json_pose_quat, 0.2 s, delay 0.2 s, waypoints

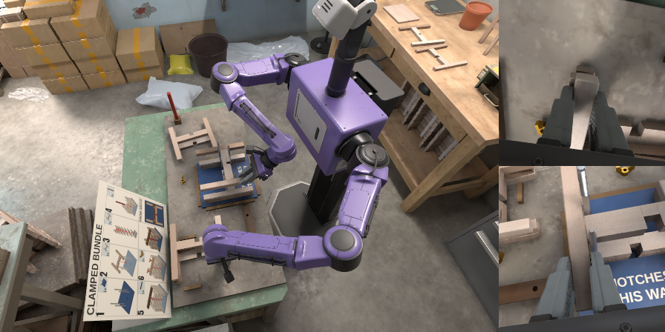R 401 39 148, 69 -13 -72, -18 -98 1, 21. L 569 276 69, 0 0 -100, 98 -19 0, 21. Base. Camera 567 557 1042, -19 -52 -83, -93 38 -2
{"right": {"position": [0.401, 0.039, 0.148], "rotation": [0.036, 0.923, -0.083, 0.375], "gripper": 0.021}, "left": {"position": [0.569, 0.276, 0.069], "rotation": [0.001, 0.772, 0.636, 0.000], "gripper": 0.021}, "base": [0.000, 0.000, 0.000]}

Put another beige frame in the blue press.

{"right": {"position": [0.400, 0.039, 0.112], "rotation": [0.031, 0.923, -0.079, 0.375], "gripper": 0.000}, "left": {"rotation": [-0.001, 0.774, 0.633, 0.000], "gripper": 0.000}}
